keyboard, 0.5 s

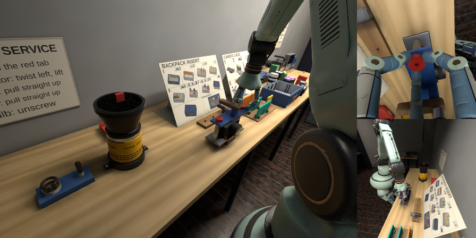R 297 320 645, 0 100 1, -4 1 -100, 21, tips 0 -17 146, 15 10 146, -17 9 145. Base. Camera 1278, 4 53 85, 100 -7 0

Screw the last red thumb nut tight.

> z15 thumb 0 -23 8 index 24 13 10 middle -24 15 11
